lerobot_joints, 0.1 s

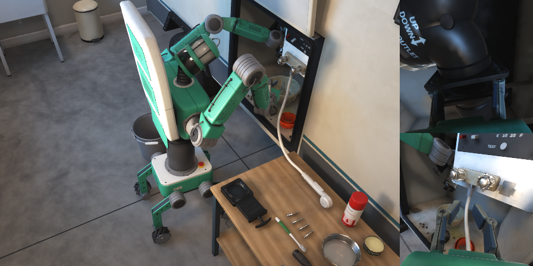R joints 156 6 11 135 147 -66 3, 518 -113 895, 79 62 0, 62 -79 0, 26. L joints 129 1 30 64 38 38 -147, 836 159 996, 100 9 0, 0 -1 100, 59. Torso joints 24. Base. Camera -451 -1395 2037, 27 67 -69, 92 -39 -1
{"right_j1.pos": 155.5, "right_j2.pos": 6.1, "right_j3.pos": 11.4, "right_j4.pos": 134.9, "right_j5.pos": 147.2, "right_j6.pos": -66.1, "right_j7.pos": 2.8, "right_grip.pos": 23, "left_j1.pos": 128.7, "left_j2.pos": 1.1, "left_j3.pos": 29.9, "left_j4.pos": 64.0, "left_j5.pos": 37.5, "left_j6.pos": 37.7, "left_j7.pos": -147.2, "left_grip.pos": 51, "t1.pos": 24.1, "forward.pos": 0.0, "left.pos": 0.0, "turn_left.pos": 0.0}

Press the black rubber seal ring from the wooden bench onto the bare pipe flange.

{"right_j1.pos": 155.5, "right_j2.pos": 6.1, "right_j3.pos": 11.4, "right_j4.pos": 134.9, "right_j5.pos": 147.2, "right_j6.pos": -66.1, "right_j7.pos": 2.8, "right_grip.pos": 23, "left_j1.pos": 126.9, "left_j2.pos": 0.2, "left_j3.pos": 29.3, "left_j4.pos": 59.7, "left_j5.pos": 38.8, "left_j6.pos": 35.6, "left_j7.pos": -148.7, "left_grip.pos": 51, "t1.pos": 24.1, "forward.pos": -0.1, "left.pos": 0.1, "turn_left.pos": 0.0}
